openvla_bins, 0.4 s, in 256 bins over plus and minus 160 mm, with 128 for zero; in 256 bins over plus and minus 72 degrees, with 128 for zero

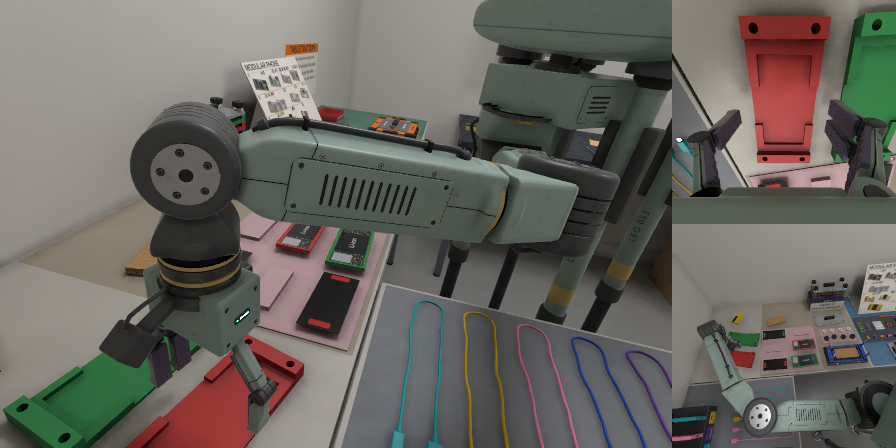R -125 170 384, -9 88 46, -88 -29 39, 104. Base. Camera 381, 9 -88 -46

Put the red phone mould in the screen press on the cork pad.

127 145 138 128 128 128 220 128 128 128
